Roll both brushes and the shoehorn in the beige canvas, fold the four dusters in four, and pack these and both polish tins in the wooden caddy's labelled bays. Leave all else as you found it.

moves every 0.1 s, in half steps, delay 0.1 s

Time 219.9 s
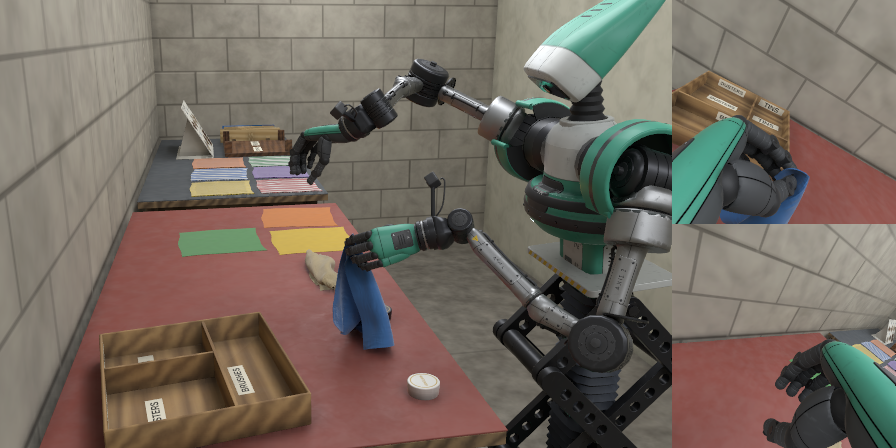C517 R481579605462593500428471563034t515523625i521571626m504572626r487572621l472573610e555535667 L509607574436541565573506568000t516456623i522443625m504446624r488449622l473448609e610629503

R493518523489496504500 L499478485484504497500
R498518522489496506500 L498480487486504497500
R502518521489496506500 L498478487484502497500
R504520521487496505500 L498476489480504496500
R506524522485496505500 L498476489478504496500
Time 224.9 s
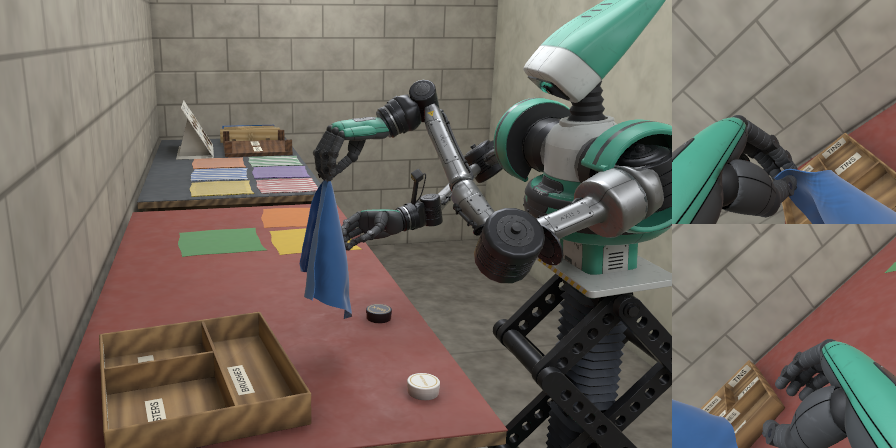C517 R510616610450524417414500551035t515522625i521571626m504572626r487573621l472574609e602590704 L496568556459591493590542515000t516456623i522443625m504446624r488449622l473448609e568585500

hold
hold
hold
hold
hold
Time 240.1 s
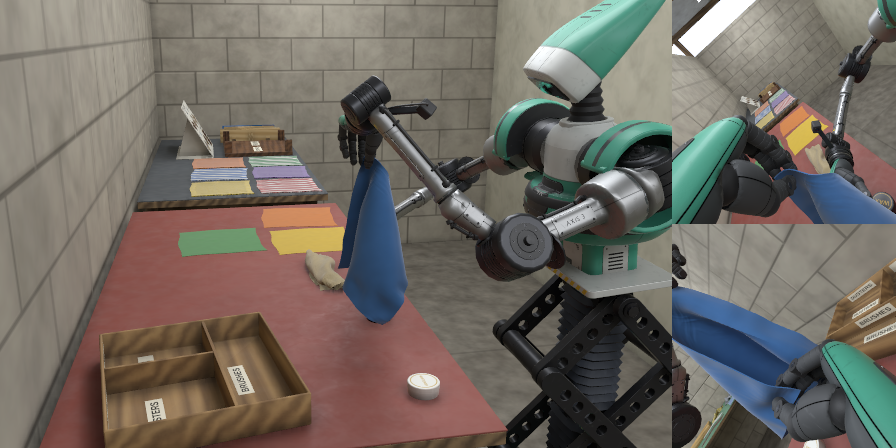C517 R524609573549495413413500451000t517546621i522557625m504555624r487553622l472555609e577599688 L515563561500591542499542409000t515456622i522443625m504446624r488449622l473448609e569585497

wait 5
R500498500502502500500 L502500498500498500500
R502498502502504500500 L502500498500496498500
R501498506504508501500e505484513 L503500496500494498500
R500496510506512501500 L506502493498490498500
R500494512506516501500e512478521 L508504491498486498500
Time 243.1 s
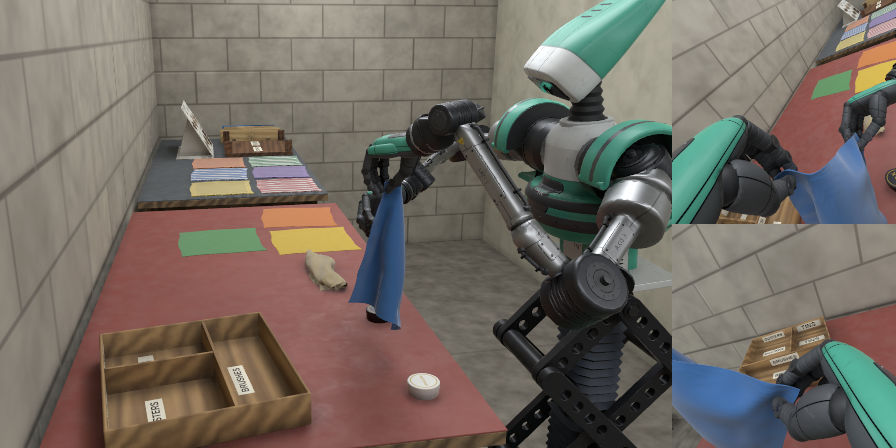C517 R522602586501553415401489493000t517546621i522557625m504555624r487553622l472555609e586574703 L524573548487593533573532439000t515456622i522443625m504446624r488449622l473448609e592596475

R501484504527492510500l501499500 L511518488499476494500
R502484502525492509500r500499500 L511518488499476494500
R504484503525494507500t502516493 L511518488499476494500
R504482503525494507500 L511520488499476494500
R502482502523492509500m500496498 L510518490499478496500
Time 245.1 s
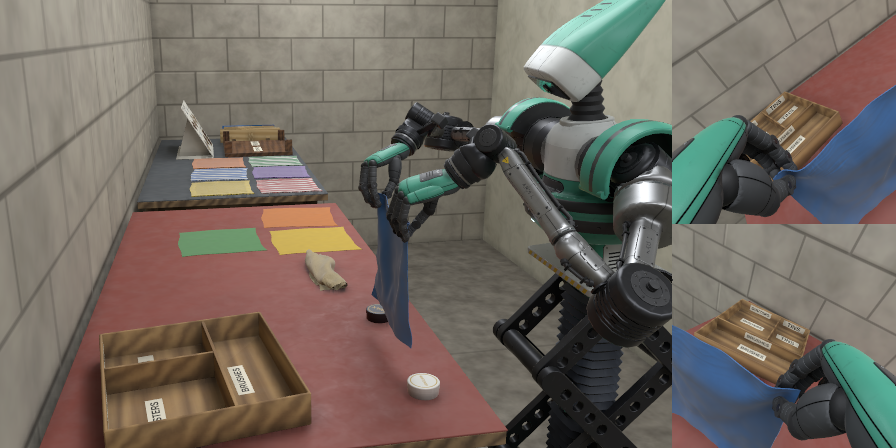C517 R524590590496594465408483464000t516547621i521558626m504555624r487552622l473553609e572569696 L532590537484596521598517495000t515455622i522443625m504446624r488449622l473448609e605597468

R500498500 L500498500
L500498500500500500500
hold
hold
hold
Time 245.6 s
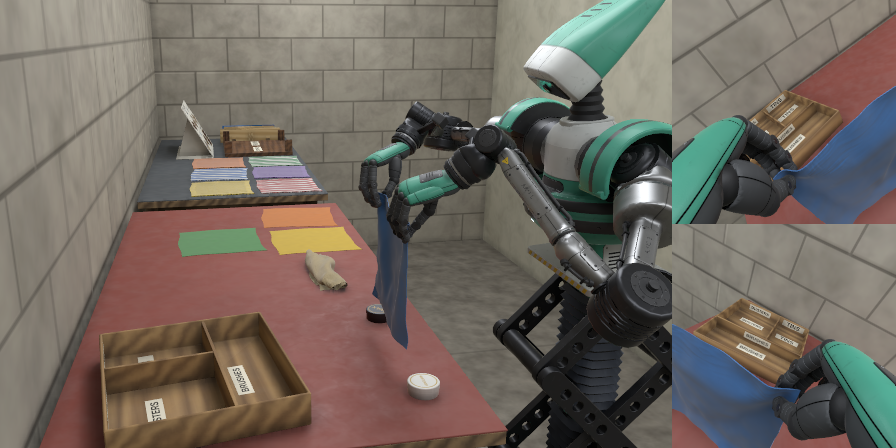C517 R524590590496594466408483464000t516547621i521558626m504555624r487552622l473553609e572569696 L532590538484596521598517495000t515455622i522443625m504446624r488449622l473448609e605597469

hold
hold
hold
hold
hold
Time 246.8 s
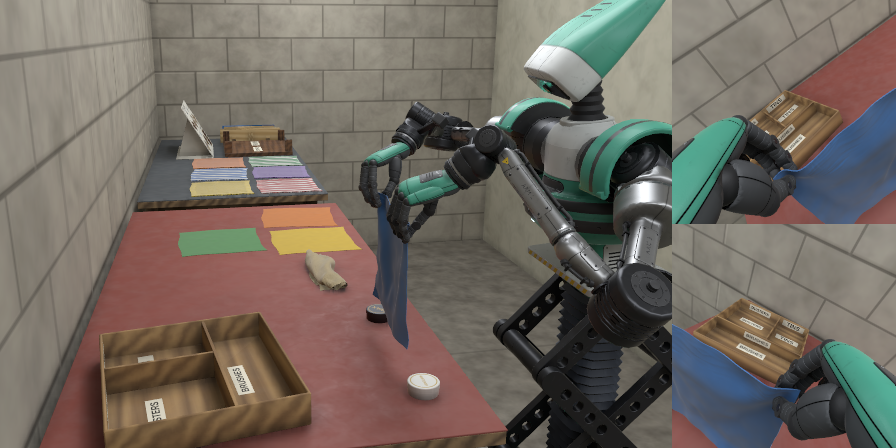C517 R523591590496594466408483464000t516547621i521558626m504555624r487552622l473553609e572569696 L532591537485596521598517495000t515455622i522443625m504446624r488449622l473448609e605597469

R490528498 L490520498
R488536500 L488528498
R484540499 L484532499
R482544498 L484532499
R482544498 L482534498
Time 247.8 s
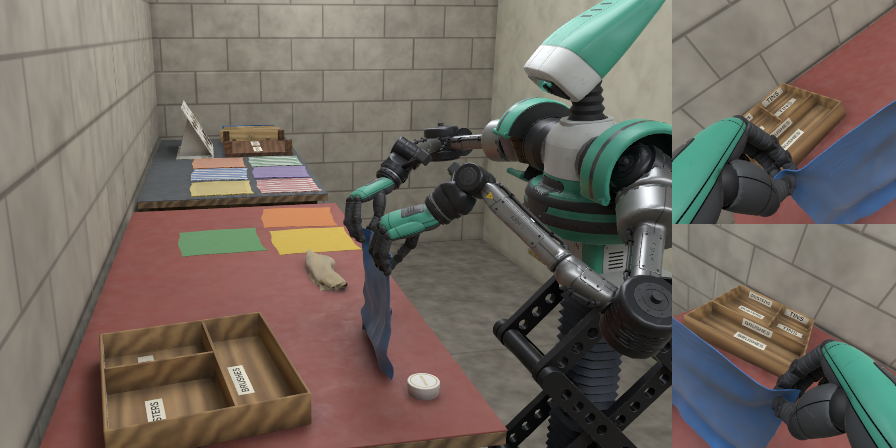C517 R515611589495593465409481464000t516547621i521558626m504555624r487552622l473553609e572577694 L523607536483596521598519495000t515455622i522443625m504446624r488449622l473448609e611603470

R472534496496500507500 L473534494500500508500
R473534494498500508500e493512493 L469534494500500508500
R471534494498502508500e492512490 L467536493500500508500e505510503
R469532494496502507500 L467534493500500508500
R468530496496500507500 L469532494500500508500
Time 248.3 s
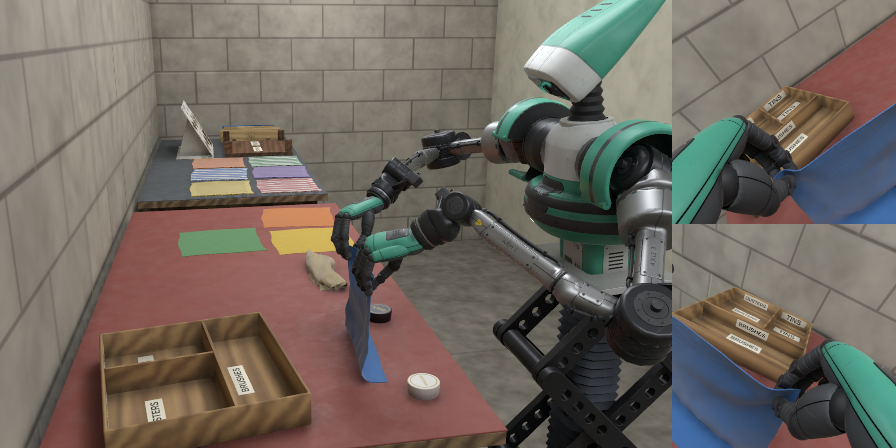C517 R507621587488592463410474465000t516547621i521558626m504555624r487552622l473553609e570581692 L515616535476595522597526495000t515455622i522443625m504447624r488449622l473448609e612606471

R470528496496500507500 L469530494500498508500
R472526496497500505500 L469528494500498508500
R471526494 L469526494
R469524494500500502500 L469524494
R469524494 L465524493
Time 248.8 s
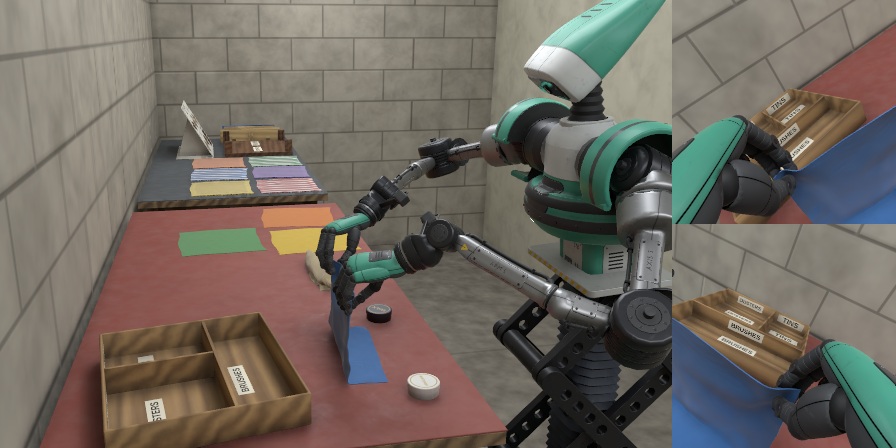C517 R498628586484590460411469465000t516547621i521558626m504555624r487552622l473553609e567586688 L506624533471593522595531496000t515455622i522443625m504447624r488449622l473448609e611609475

R466524495 L465524493
R466522495 L465524493
R466522495 L464522495
R468520496 L467520493
R471518494 L469520494
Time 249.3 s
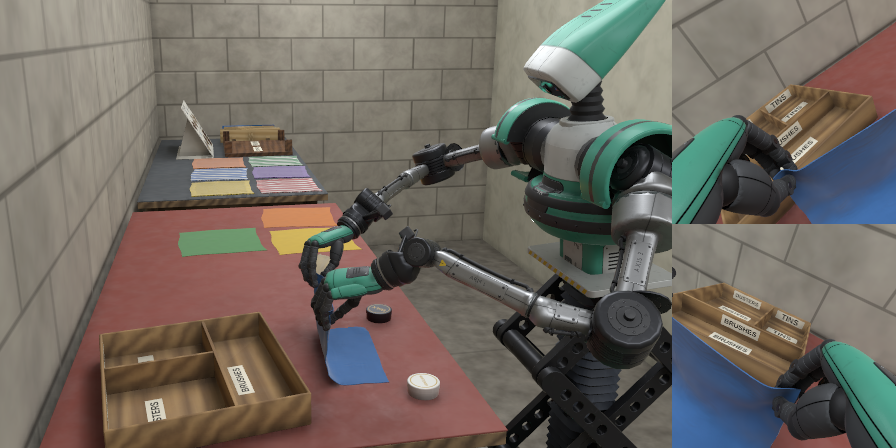C517 R489635584484590460412469465000t516547621i521558626m504555624r487552622l473553609e564589683 L496631532471593522595531496000t515455622i522443625m504447624r488449622l473448609e606611479

R474516497 L473516494
R478512498 L478512498
R484508499 L486508497
R490504498 L490504498
L496502499
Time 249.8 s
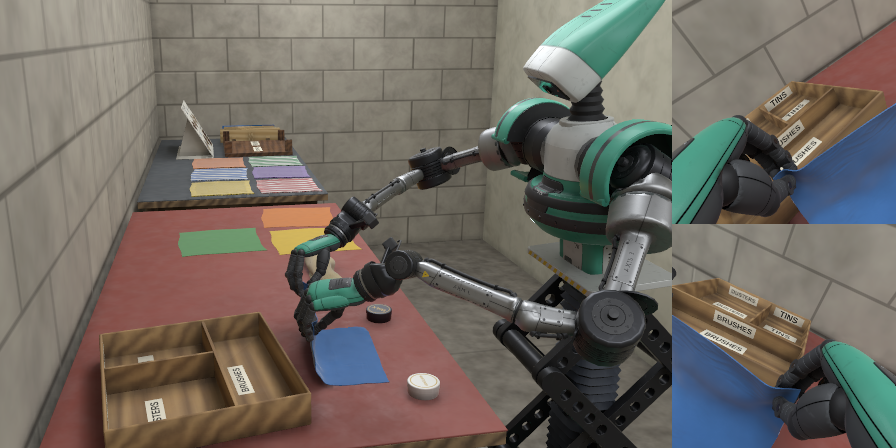C517 R483639584484590460412469465000t516547621i521558626m504555624r487552622l473553609e561590679 L489635531471593522595531496000t515455622i522443625m504447624r488449622l473448609e602612481

R500500500
hold
hold
hold
R504500501 L504500501
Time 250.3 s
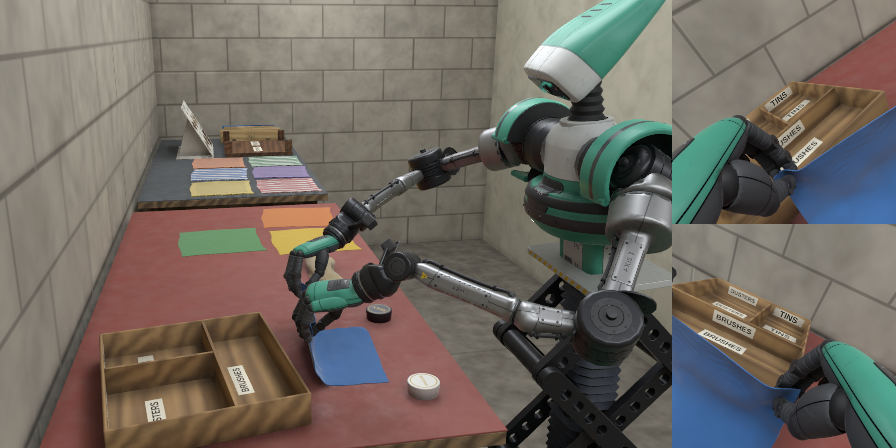C517 R483639583484590460412469465000t516547621i521558626m504555624r487552622l473553609e561590679 L489635531470593522595531496000t515455622i522443625m504447624r488449622l473448609e602612481

R508502502502500498500 L510502502498500498500
R512504502505500497500e497490504 L516504503497500495500
R518504502505500497500 L522504504497502495500
R522506502507500495500 L528506504497502493500
R526508503507500493500 L532508504496500491500
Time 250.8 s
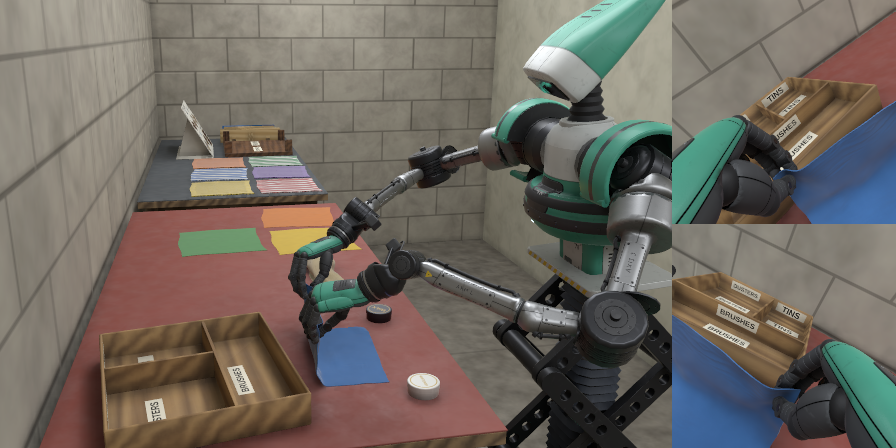C517 R487641584486592464411473464000t516547621i521558626m504555624r487552622l473553609e562589680 L494637531474594520596527494000t515455622i522443625m504447624r488449622l473448609e604612480

R528508502507500495500 L533510507496500491500
R528510504509500496500 L533512507496502491500
R526512503509498494500 L531512506496502491500
R524512503509498494500 L531512506496500491500
R524512503509500494500 L530514504495500493500
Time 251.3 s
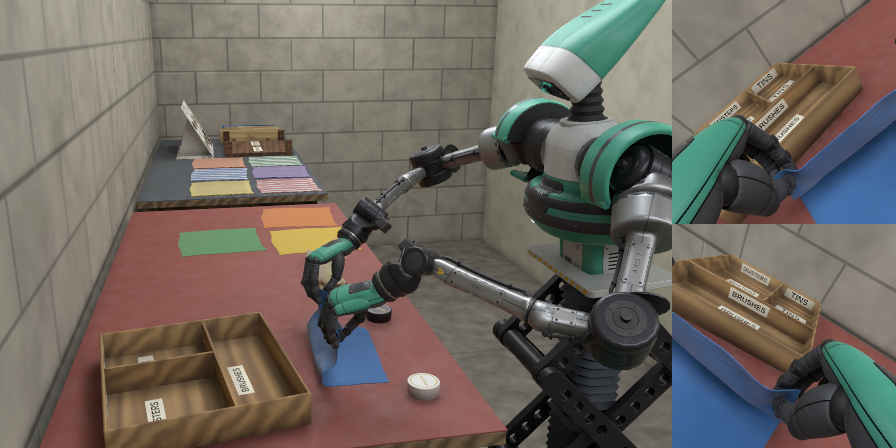C517 R494643585491595472410480462000t516547621i521558626m504555624r487552622l473553609e562588681 L503640533482597516598519493000t515455622i522443625m504447624r488449622l473448609e608612478

R524512503507500493500 L528516504495502493500
R524514501507500493500 L527518506496502491500
R524516501509500494500 L527522506496500491500
R522518500509498496500 L527524506496500491500e509496494
R522518502509498496500 L525524505496502491500
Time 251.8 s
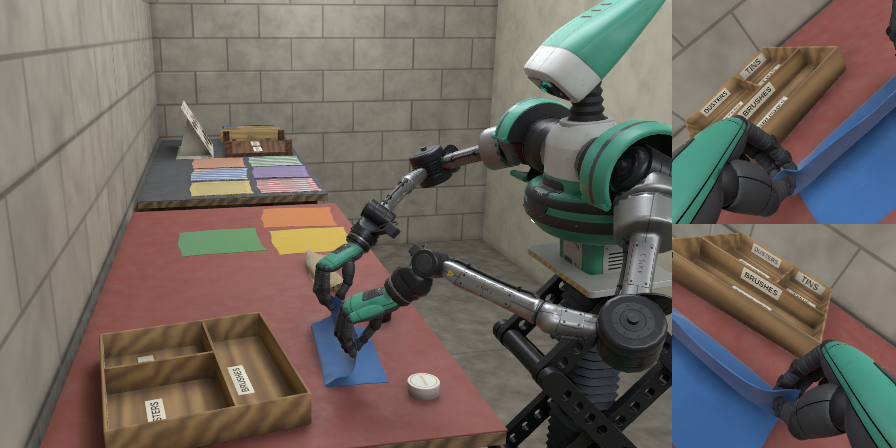C517 R501648586497598479409488460000t516547621i521558626m504555624r487552622l473553609e562589681 L511646534490599512599511492000t515455622i522443625m504447624r488449622l473448609e610612477

R518516502507500493500 L520520504496502491500
R514516501507500493500 L518520504498500491500
R510514500507500495500 L512518502497500493500
R508514500505500497500 L510518502
R508514500505500497500 L510518502499500496500
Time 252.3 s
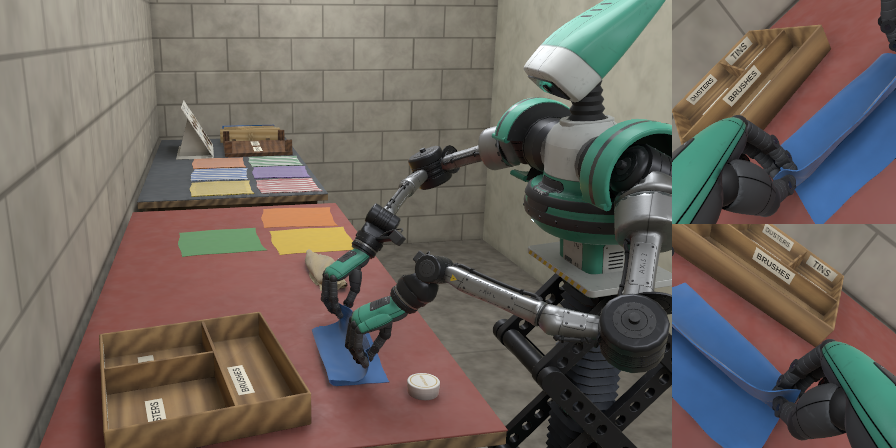C517 R504652586501599485409495459000t516547621i521558626m504555624r487552622l473553609e562590680 L516651535496599509599505490000t515455622i522443625m504446624r488449622l473448609e611612477

R508512502505500497500 L510518502497500495500
R506512501504500499500 L508516502
R506512501504500499500 L506514501498500498500
R506510499 L504512501499500496500
R504510499503500496500 L504510501499502496500
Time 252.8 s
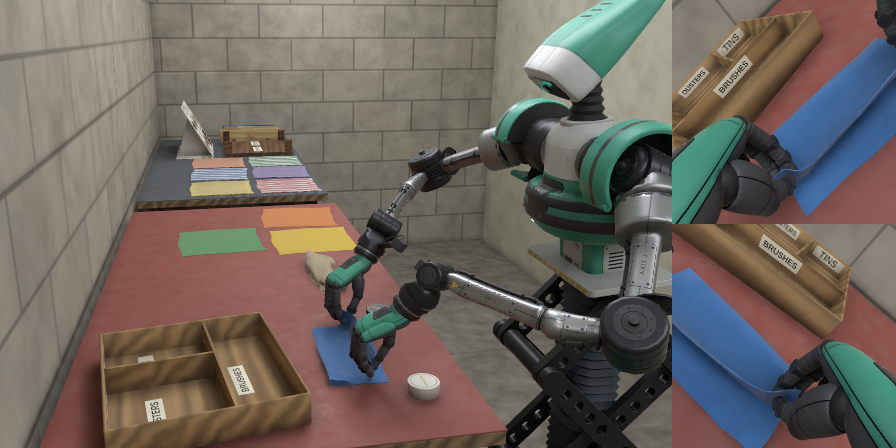C517 R506656587503599489409498459000t516547621i521558626m504555624r487552622l473553609e561591679 L518656535500600508600501490000t515455622i522443625m504446624r488449622l473448609e612613478

R502508500 L504508501498500498500
L502504500498500500500
R502500500502500500500
hold
R500500500
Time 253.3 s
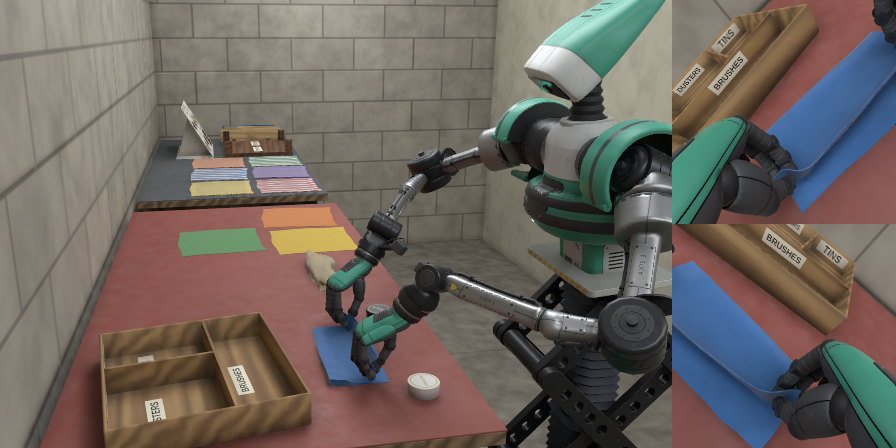C517 R507657587504599491409500459000t516547621i521558626m504555624r487552622l473553609e561591678 L518657535501600507599500490000t515455622i522443625m504446624r488449622l473448609e611613478

hold
hold
hold
hold
R502502500 L502504500
R502506500 L502508500
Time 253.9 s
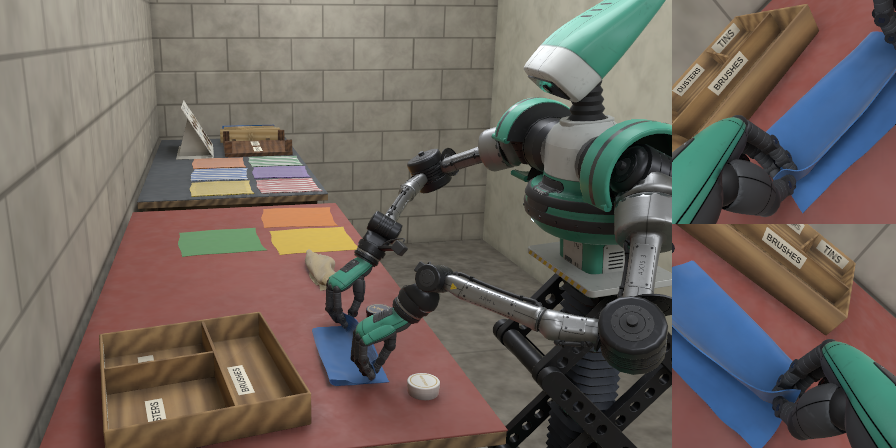C517 R507657587504599491409500459000t516547621i521558626m504555624r487552622l473553609e561591678 L518657535501600507599500490000t515455622i522443625m504446624r488449622l473448609e612613478

R502508500 L502510500
R502508500 L502508500
R502506500
R502502500t502515493 L502504498
R504500501500500498500t501509496i499488496m500497499r500501500l500502500 L504504499499500496500t502488495i498511496m500502499r500498500l500498500
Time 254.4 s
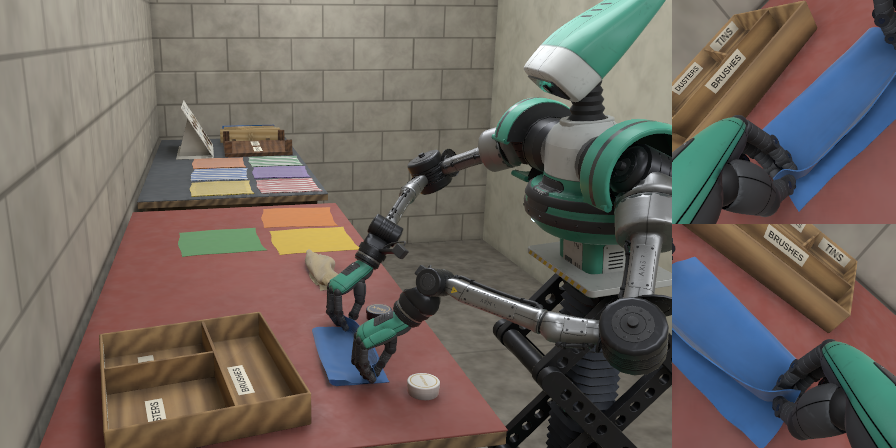C517 R507659587504599491409500459000t516547621i521558626m504555624r487552622l473553609e561592678 L519659535500600507599500490000t515455622i522443625m504446624r488449622l473448609e612614478

R504500503503500496500t499497501i499496498m500501500r500505500l500506500e494492499 L504502499499500494500t501500500i499504499m500498500r500495500l500494500
R504500503503498495500t499487503i500502499m500505501r500509500 L506502501499500494500t500511502i499497500m500493501r500492500l500493500
R504500501503498495500i500501499m500504501r500506500l500506500 L504502499499500494500t500510502i500499500m500496501l500494500
R504500501503500495500t499484502i500507500m500507501r500507500l500507500 L504500499499500494500t500515502i500493500m500493501r500492500l500492500
R504498501503500495500t500494501i500503501m500503501r500503500l500505500 L504498499499500494500t500505501i500497500m500498500r500496500l500496500
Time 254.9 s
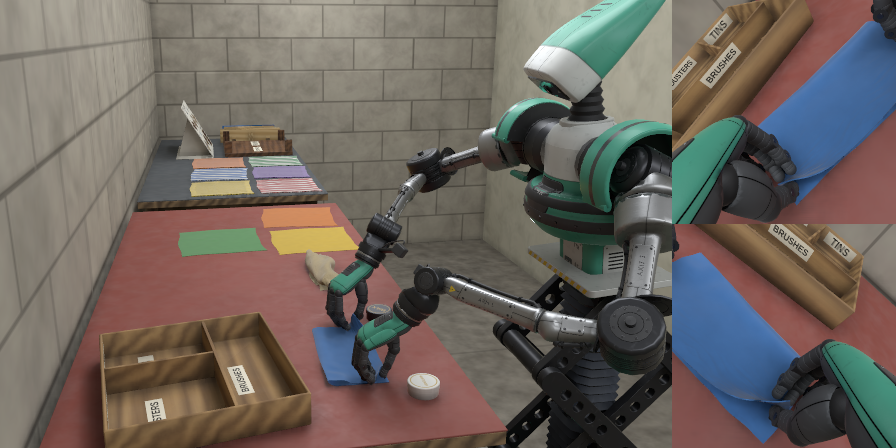C517 R509659587509599493409505459011t515534624i521560625m504560625r487560622l473561609e560591677 L520659535506600506599494490011t515466624i521440625m504440626r488440622l473439609e611614478

R504498503503500496500t500494500i500506500m500506500r500506500l500507500 L504498501499500496500t500506500i500494500m500494500r500493500l500493500
R504498503505500497500t500499500i500502500m500503500r500503500l500504500 L504498501499500496500t500501500i500498500m500498500r500498500l500497500
R506498501505500495500t500495500i500505500m500505500r500506500l500506500 L504498501499500494500t500505500i500495500m500494500r500494500l500494500
R504496501503500495500t500498500i500502500m500502500r500502500l500502500 L504498501499500494500t500502500i500498500m500498500r500498500l500498500
R504496501503498495500t500495500i500505500m500505500r500505500l500505500 L504498501499500494500t500506500i500494500m500494500r500494500l500494500
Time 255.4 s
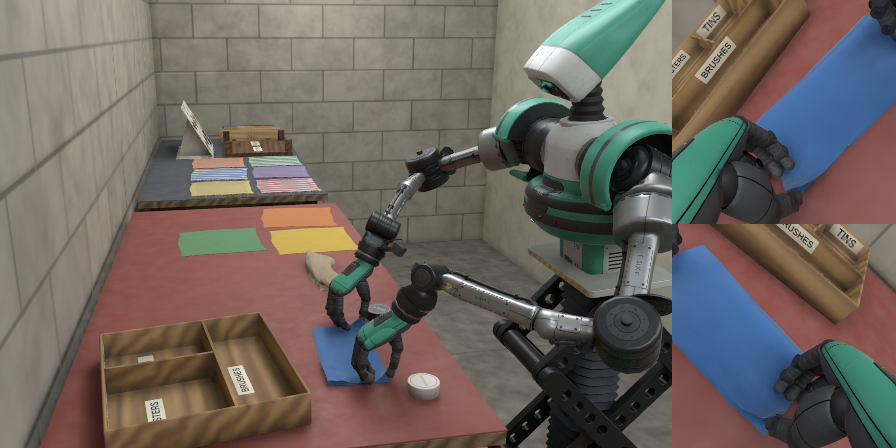C517 R510658588513599497409511459025t515527624i521566625m504567625r487567622l473569609e559590677 L521659535511599505599489490024t515472624i521434625m504433625r488433622l472431609e609613479

R504498501503498495500t500498500i500502500m500502500r500502500l500502500 L504496499499500494500t500502500i500498500m500499500r500499500l500498500
R504498501503500496500t500494500i500506500m500506500r500506500l500506500 L504496499499500496500t500506500i500494500m500494500r500494500l500494500
R504498501503500496500t500498500i500502500m500502500r500502500l500502500 L504498499499500496500t500502500i500498500m500498500r500498500l500498500
R504498501503500495500t500494500i500506500m500506500r500506500l500506500 L506498501499500494500t500506500i500494500m500494500r500494500l500494500
R505498503503500495500r500504500 L506498501497500493500
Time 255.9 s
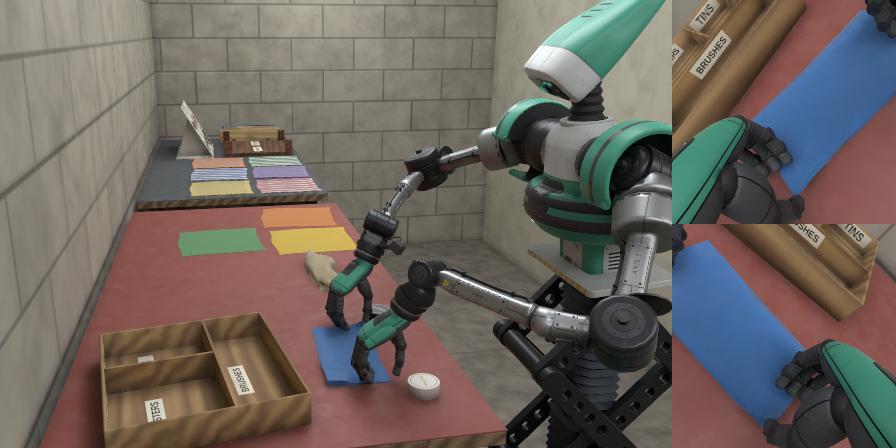C517 R511658588518598500410516459035t515522624i521572625m504572625r487573622l472575610e558589676 L523658535517599504598484490035t515478624i521428625m504428625r488427622l472425609e608613479

R507496504 L506496499
R514494503 L510494500
R520492504 L516492501
R524490505 L522490502
R522488504 L524488501
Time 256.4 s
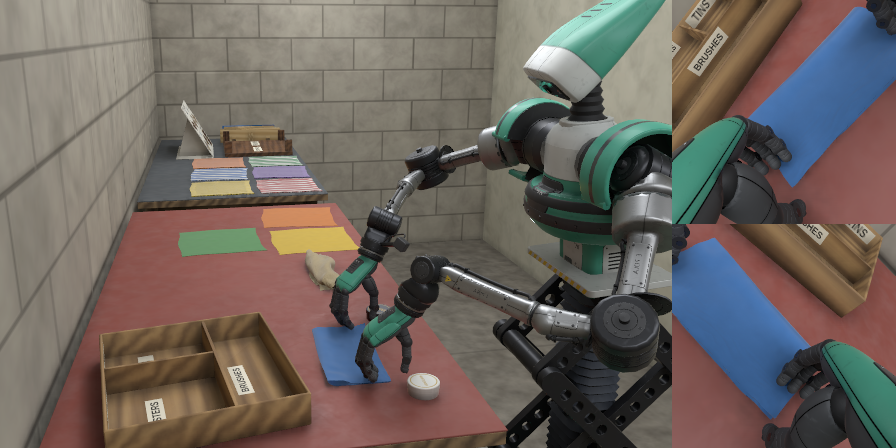C517 R515656589519598500410517459042t515519624i521575625m504576625r487576622l472578610e560589678 L527656535518598503598483490042t515481624i521425625m504425625r488424622l472422609e609612478

R518488504500498500500 L522486500
R510484500499486504500 L521484496501502504500
R502480498498476510500 L520480492504504509500
R498476500498472512500 L520474484504504509500
R498472498498472512500t500497500i500502500m500502500r500502500l500502500 L519470477504506509500
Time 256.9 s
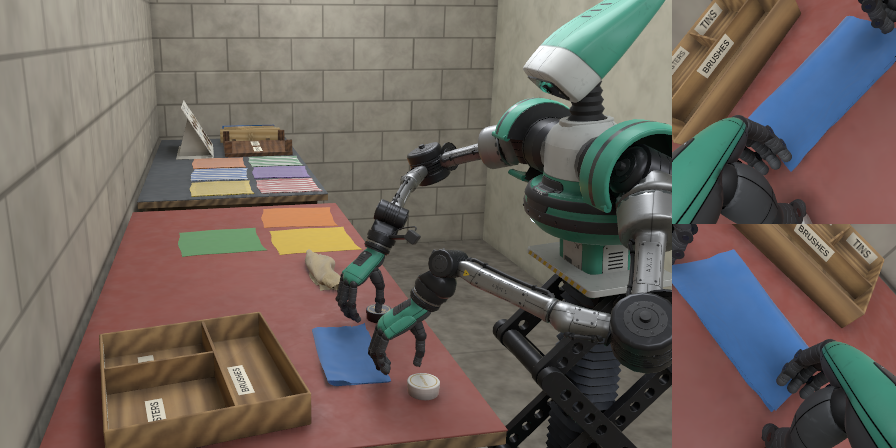C517 R517652590513599501417511446042t515519624i521575625m504576625r487576622l472578610e561586681 L532651533513599505599488488042t515481624i521425625m504425625r488424622l472422609e616609473

R498470500496474509500i500503500m500503500r500503500l500503500 L516466471504506509500
R496472499496476509500e503478513 L515464466502504509500
R494472499498476510500 L515464466502504509500
R494476499498478508500 L515464464503504507500
R494482499496478507500 L515466466503504507500
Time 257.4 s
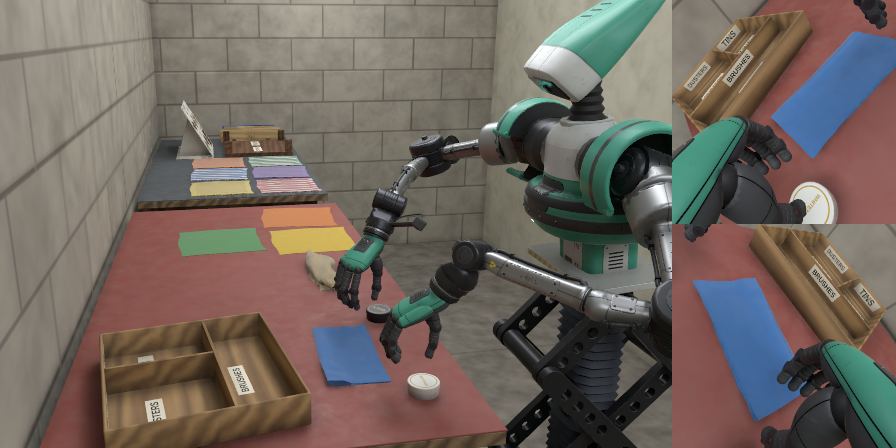C517 R516644589503600501431503428048t514516624i521578625m504578625r487579622l472581610e562582684 L536642524505600507599497483042t515481624i521425625m504425625r488424622l472422609e625598464

R494488499496478507500 L513468466503504507500
R492494500499474504500 L513470466503502507500
R490500500500468500500 L513470466505502507500
R486504497500464500500 L512470464505502505500
R486504497500462500500 L512470462505500505500
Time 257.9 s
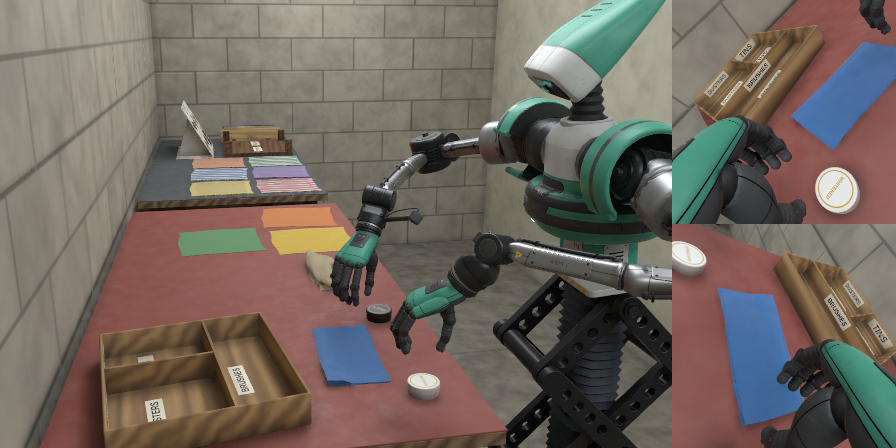C517 R513643589500600500453500412048t514516624i521578625m504579625r487579622l472581610e562580684 L539633514498599511598504481042t515481624i521425625m504425625r488424622l472422609e634580456

R484506499500462500500 L512470460505500505500
R482506500500464502500 L515470458505502507500
R482508500500464502500 L513470458505502507500
R482508500500466500500 L513470458505500505500
R482508500500468500500 L511472457505500505500
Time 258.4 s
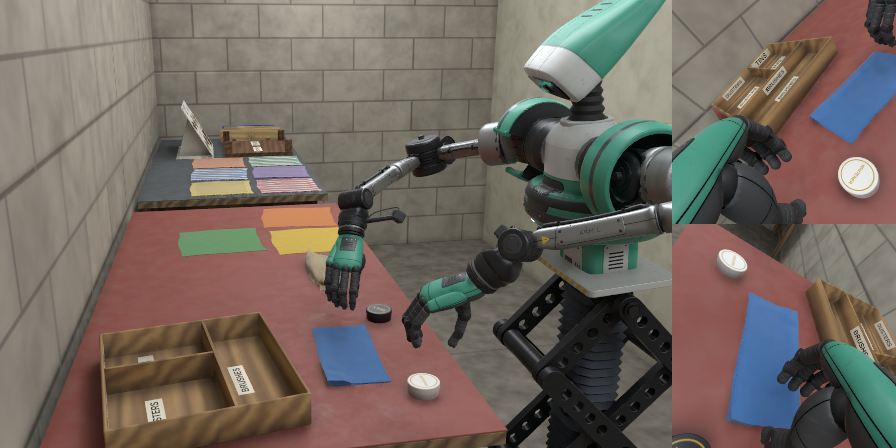C517 R508645589500600500485500401048t514516624i521578625m504579625r487579622l472581610e558582679 L542625503492599515598511481042t515481624i521425625m504425625r488424622l472422609e640546457

R482508498500468500500 L511474457505500505500e520436522
R484508497500472500500 L508476461505500505500e523462517
R486506497500476502500 L507478465503500505500e527488510
R488504500502480502500 L508482469504500503500e530506504
R490504500502484500500 L507486477504500503500e526512501
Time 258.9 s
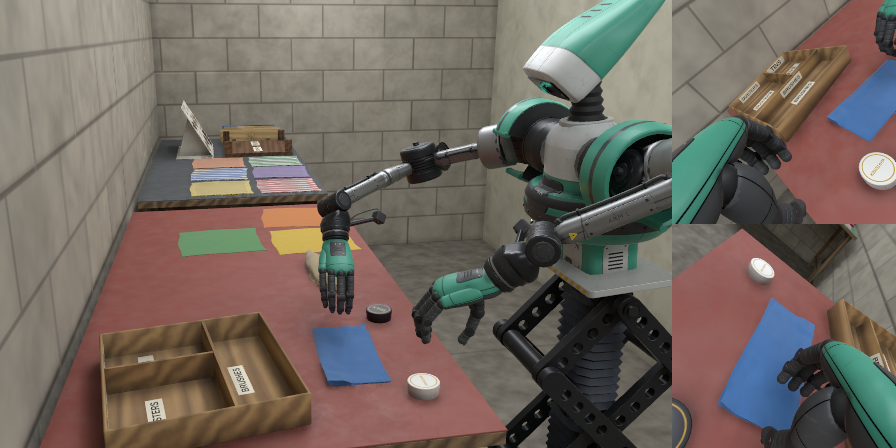C517 R504647588500600500510500401048t514516624i521578625m504579625r487579622l472581610e554585672 L544619493488597519597516482042t515481624i521425625m504425625r488424622l472422609e646537461

R492504500500488500500 L505490485e518512500
R494502501500492500500 L502494490
L501496496500500500500
hold
hold
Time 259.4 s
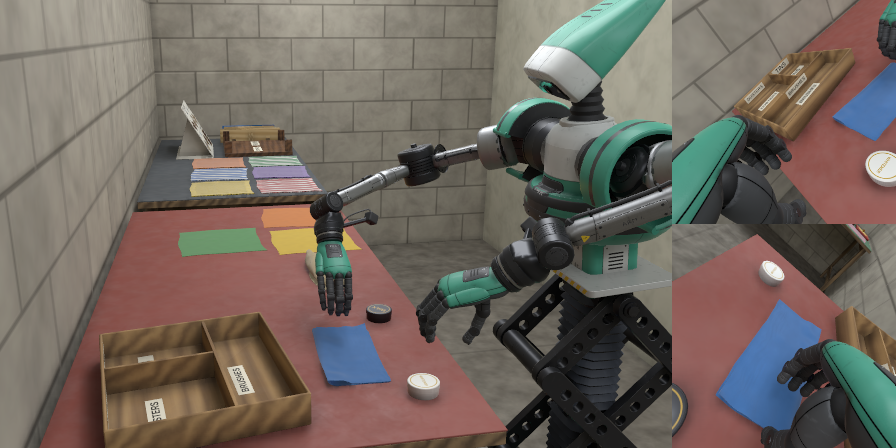C517 R502648588500600500517500401048t514516624i521578625m504579625r487579622l472581610e553585669 L545618490487597520597517482042t515481624i521425625m504425625r488424622l472422609e649539461

hold
R500504500t501503500i500499500m500499500r500498500l500498500
R500510500t501508499i500496499m500498499
R500518498t501503500i500499500m500499500
R501524496t500499500i500499500m500499500
R501526496
